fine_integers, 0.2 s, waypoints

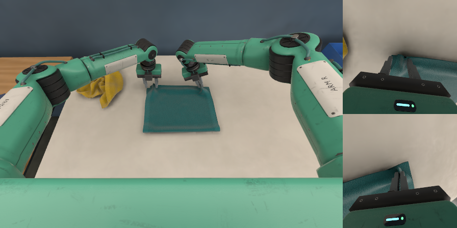R 698 -147 43, -2 -40 -92, -2 -92 40, 4. L 705 101 33, 1 0 -100, -2 -100 0, 42. Base. Head 0 57. Camera 127 0 666, 54 0 -84, 0 -100 0
69830,-14704,4314,27296,-322,-155,402,70510,10121,3315,31395,-241,143,4221,0,0,0,-16,10001

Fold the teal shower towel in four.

69846,-14322,3549,27422,-269,-98,0,70437,10227,4006,31402,-238,121,4220,-2,-12,4,-20,10000
